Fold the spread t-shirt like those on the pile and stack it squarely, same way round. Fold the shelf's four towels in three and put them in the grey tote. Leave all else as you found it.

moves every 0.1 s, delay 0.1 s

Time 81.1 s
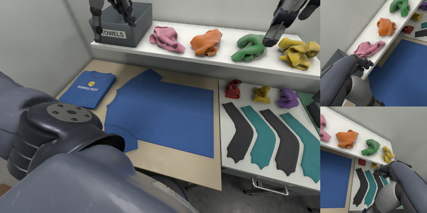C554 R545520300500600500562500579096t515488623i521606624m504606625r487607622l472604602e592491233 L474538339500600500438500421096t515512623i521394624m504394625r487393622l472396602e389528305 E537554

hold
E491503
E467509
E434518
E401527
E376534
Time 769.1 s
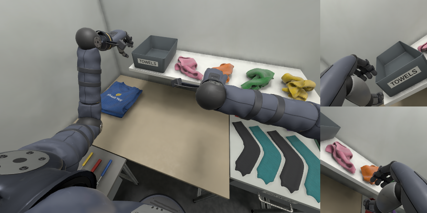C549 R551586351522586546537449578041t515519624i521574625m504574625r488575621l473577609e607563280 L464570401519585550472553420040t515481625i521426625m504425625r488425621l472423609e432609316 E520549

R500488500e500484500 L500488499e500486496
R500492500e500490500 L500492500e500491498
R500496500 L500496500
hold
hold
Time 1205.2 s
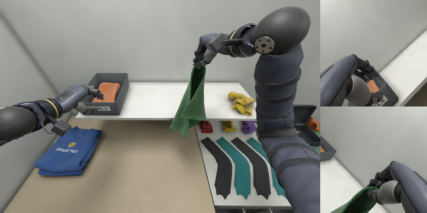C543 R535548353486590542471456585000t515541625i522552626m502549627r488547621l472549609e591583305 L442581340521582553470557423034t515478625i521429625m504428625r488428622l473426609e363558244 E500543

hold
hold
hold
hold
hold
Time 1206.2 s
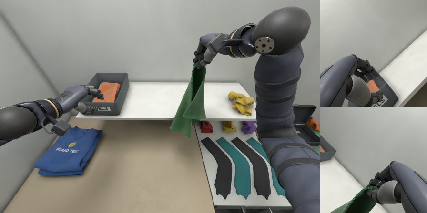C543 R535548353486590542471456585000t515541625i522552626m502549627r488547621l472549609e591583305 L442581340521582553470557423034t515478625i521429625m504428625r488428622l473426609e363558244 E500543

hold
hold
hold
hold
hold
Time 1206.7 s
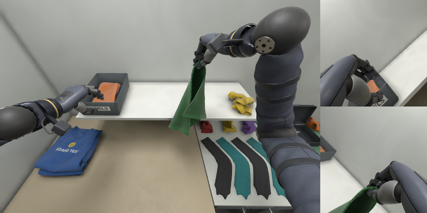C543 R535548353486590542471456585000t515541625i522552626m502549627r488547621l472549609e591583305 L442581340521582553470557423034t515478625i521429625m504428625r488428622l473426609e363558244 E500543

hold
hold
hold
hold
hold
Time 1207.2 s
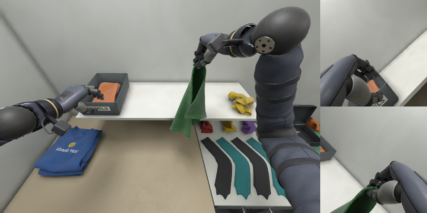C543 R535548353486590542471456585000t515541625i522552626m502549627r488547621l472549609e591583305 L442581340521582553470557423034t515478625i521429625m504428625r488428622l473426609e363558244 E500543

hold
hold
hold
hold
hold
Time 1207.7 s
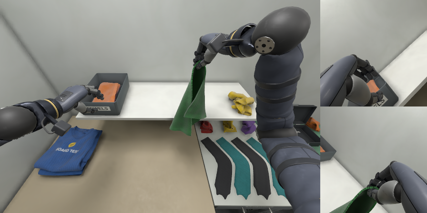C543 R535548353486590542471456585000t515541625i522552626m502549627r488547621l472549609e591583305 L442581340521582553470557423034t515478625i521429625m504428625r488428622l473426609e363558244 E500543

hold
hold
hold
hold
hold
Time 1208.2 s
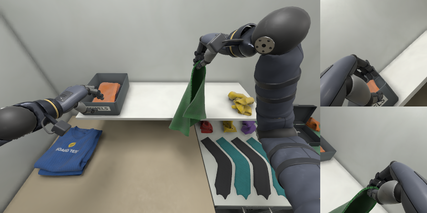C543 R535548353486590542471456585000t515541625i522552626m502549627r488547621l472549609e591583305 L442581340521582553470557423034t515478625i521429625m504428625r488428622l473426609e363558244 E500543

hold
hold
hold
hold
hold
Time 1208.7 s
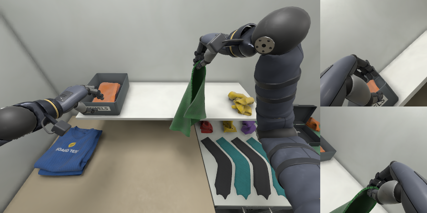C543 R535548353486590542471456585000t515541625i522552626m502549627r488547621l472549609e591583305 L442581340521582553470557423034t515478625i521429625m504428625r488428622l473426609e363558244 E500543

hold
hold
hold
hold
B499500500
B493500500
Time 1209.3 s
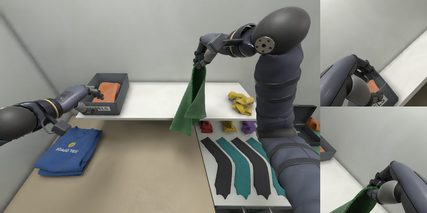C543 R535548353486590542471456585000t515541625i522552626m502549627r488547621l472549609e591583305 L442581340521582553470557423034t515478625i521429625m504428625r488428622l473426609e363558244 E500543

B481500500
B468500500
B456500500
B447500500
B441500499
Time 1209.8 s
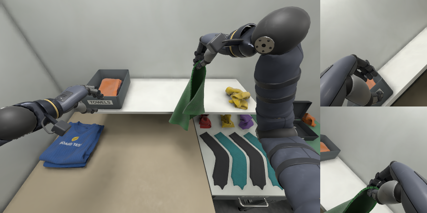C543 R535549353486590541471456585000t515541625i522552626m502549627r488547621l472549609e591583307 L442581339521583553470556423034t515478625i521429625m504428625r488428622l473426609e363558245 E500543

B438500499
B436500500
B438500500
B443500500
B450500500
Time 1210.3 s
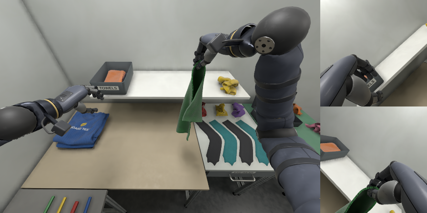C543 R535548353486590542471456585000t515541625i522552626m502549627r488547621l472549609e591583305 L442581340521582553470557423034t515478625i521429625m504428625r488428622l473426609e363558244 E500543

B458500500
B470500500
B483500500
hold
hold
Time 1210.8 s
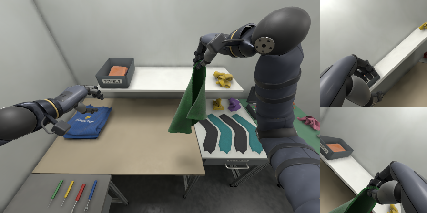C543 R535548353486590542471456585000t515541625i522552626m502549627r488547621l472549609e591584307 L442580340521582553470557424034t515478625i521429625m504428625r488428622l473426609e363558246 E500543

hold
hold
hold
hold
hold
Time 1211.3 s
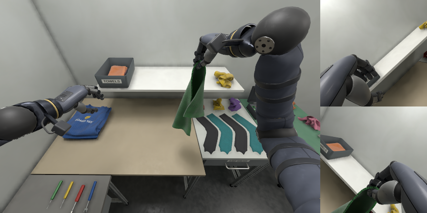C543 R535548353486590542471456585000t515541625i522552626m502549627r488547621l472549609e591583305 L442581340521582553470557423034t515478625i521429625m504428625r488428622l473426609e363558244 E500543

hold
hold
hold
hold
hold
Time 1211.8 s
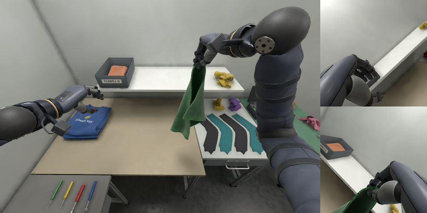C543 R535548353486590542471456585000t515541625i522552626m502549627r488547621l472549609e591583305 L442581339521582553470557423034t515478625i521429625m504428625r488428622l473426609e363558243 E500543

hold
hold
hold
hold
hold
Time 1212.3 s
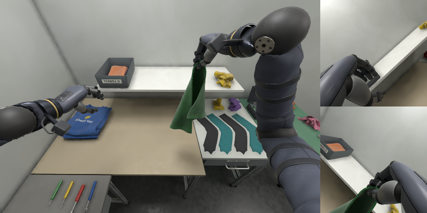C543 R535548353486590542471456585000t515541625i522552626m502549627r488547621l472549609e591583305 L442581340521582553470557423034t515478625i521429625m504428625r488428622l473426609e363558244 E500543

hold
hold
hold
hold
hold
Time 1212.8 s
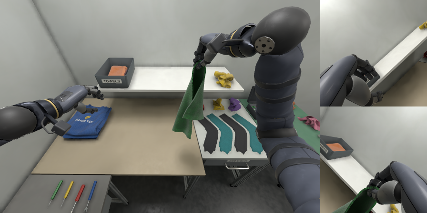C543 R535548353486590542471456585000t515541625i522552626m502549627r488547621l472549609e591583305 L442581340521582553470557423034t515478625i521429625m504428625r488428622l473426609e363558244 E500543

hold
hold
hold
hold
hold
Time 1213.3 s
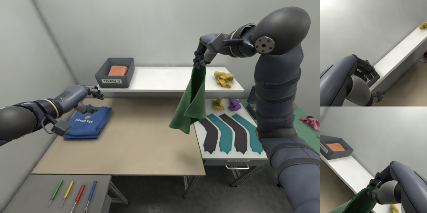C543 R535548353486590542471456585000t515541625i522552626m502549627r488547621l472549609e591583305 L442581340521582553470557423034t515478625i521429625m504428625r488428622l473426609e363558244 E500543

hold
hold
hold
hold
hold
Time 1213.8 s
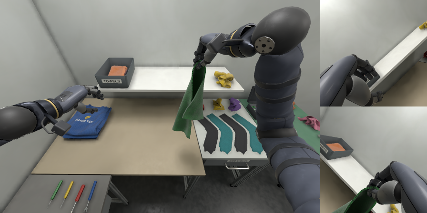C543 R535548353486590542471456585000t515541625i522552626m502549627r488547621l472549609e591583305 L442581340521582553470557423034t515478625i521429625m504428625r488428622l473426609e363558244 E500543

hold
hold
hold
hold
hold
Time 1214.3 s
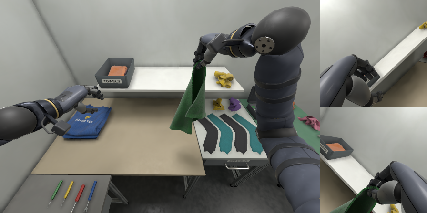C543 R535548353486590542471456585000t515541625i522552626m502549627r488547621l472549609e591583305 L442581340521582553470557423034t515478625i521429625m504428625r488428622l473426609e363558244 E500543

hold
hold
hold
hold
hold
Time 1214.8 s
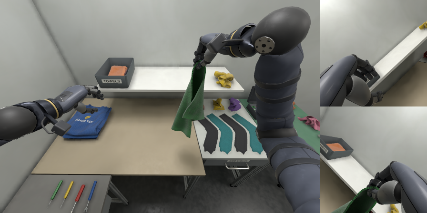C543 R535548353486590542471456585000t515541625i522552626m502549627r488547621l472549609e591583305 L442581340521582553470557423034t515478625i521429625m504428625r488428622l473426609e363558244 E500543

hold
hold
hold
hold
hold
